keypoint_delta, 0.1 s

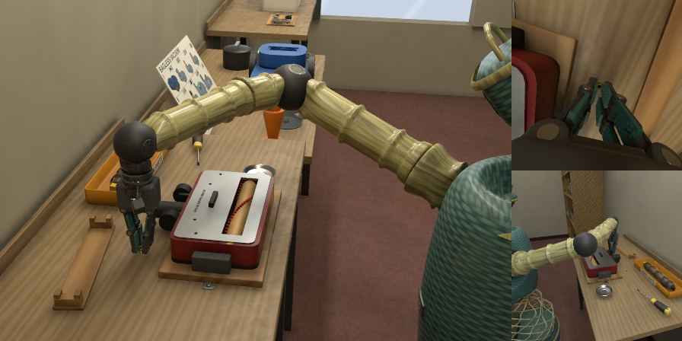R -232 747 1157, 0 100 -1, -99 0 14, 10. Camera 744, 1 44 90, 100 -2 0

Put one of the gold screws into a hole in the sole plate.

R502467501496501500505501499
